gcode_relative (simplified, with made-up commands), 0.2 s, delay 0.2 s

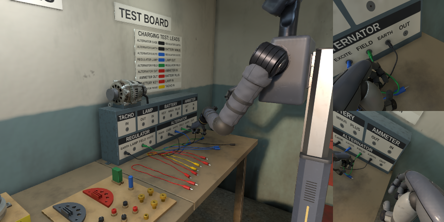R 397 -331 237, 0 22 -98, 100 0 0, 9, tips 18 30 107, 18 64 108, 6 44 74, -10 40 66, -22 39 59. L 526 -128 36, -3 -32 -95, -99 11 0, 8, tips 17 -30 106, 18 -64 107, 6 -43 74, -10 -41 66, -22 -40 59. Base. Camera -129 1115 496, 59 -78 -21, -80 -60 0

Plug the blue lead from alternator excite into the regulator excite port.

T1 G91 G1 X0.0 Y0.0 Z0.0 A0.0 B0.0 C0.0 S8.3
T2 G91 G1 X-0.9 Y-3.5 Z-1.2
